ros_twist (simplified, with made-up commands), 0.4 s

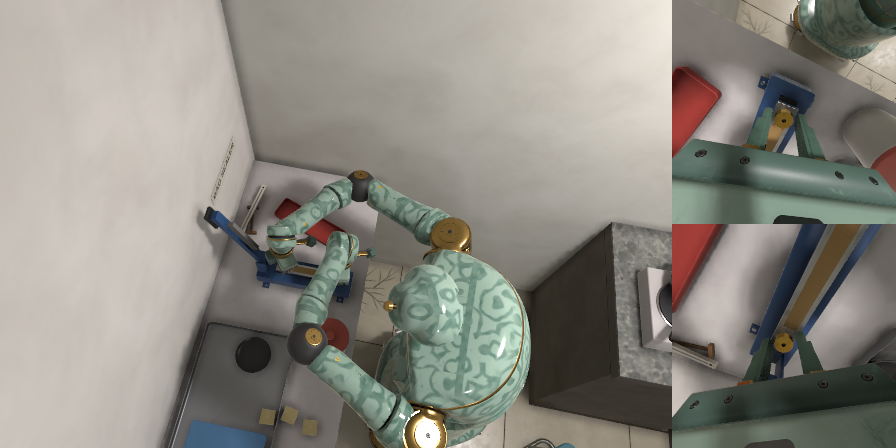R 578 -146 86, 7 1 -100, -67 74 -4, 33. L 401 -157 87, 0 0 -100, -24 97 0, 33. Base. Camera 313 366 1494, 9 -44 -90, -97 -25 2

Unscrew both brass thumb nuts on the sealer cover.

right_twist: {linear: {x: 0.000, y: -0.001, z: -0.001}, angular: {x: -0.09, y: -0.01, z: 1.21}}
right_gripper: {position: 0.000}
left_twist: {linear: {x: 0.001, y: -0.001, z: 0.000}, angular: {x: 0.00, y: 0.00, z: 1.21}}
left_gripper: {position: 0.000}
cmd_vel: {linear: {x: 0.000, y: 0.000}, angular: {z: 0.000}}
